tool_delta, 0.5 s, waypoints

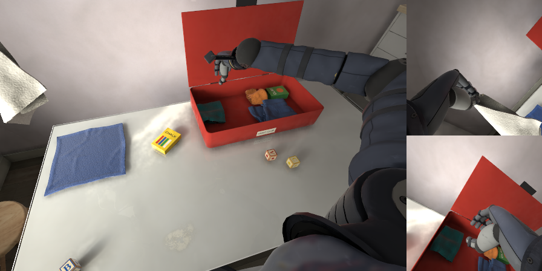R 62 415 634, -14 97 21, -20 -24 95, 30, tips 15 25 124, 21 69 125, 4 69 125, -13 69 122, -27 72 109. L -434 81 396, -20 88 43, -1 44 -90, 0, tips 13 -37 125, 17 -50 125, 4 -49 127, -13 -47 122, -28 -49 110. Base. Head -28 50. Camera 671, 0 77 64, 100 0 0

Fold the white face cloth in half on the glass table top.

R496499499500500500499t500501500i500499500m500500500r500500500l500500500 L504498500500499499500t505473489i502515494m501510495r500499500l500499500 B500500368 E500500
